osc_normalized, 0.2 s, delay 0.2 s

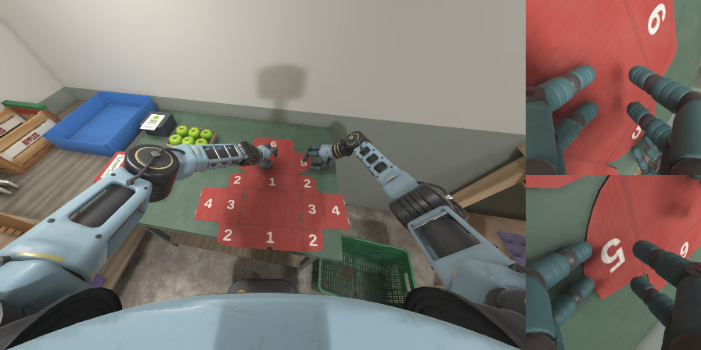R 627 -212 29, 29 56 -77, 34 70 63, 33, tips 18 -25 131, 19 24 131, -19 24 131, -19 -26 131. L 648 -35 31, 55 -43 -71, 55 -46 70, 27, tips 19 20 131, 19 -23 132, -19 -22 131, -19 21 131. Base. Head 0 55. Camera 119 -2 639, 58 0 -82, 0 -100 0

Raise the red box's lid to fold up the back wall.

[-0.004, -0.008, 0.006, 0.074, -0.034, 0.001, 0.40, 0.009, 0.005, -0.001, 0.000, 0.000, 0.000, 0.000, 0.000, 0.000, 0.000, 0.000, 0.000, -0.002, -0.002, 0.001, 0.000, 0.000, 0.000, 0.17, 0.000, 0.000, 0.000, 0.000, 0.000, 0.000, 0.000, 0.009, 0.005, 0.000, 0.000, 0.000, 0.000, 0.000, 0.000, 0.000, 0.000]
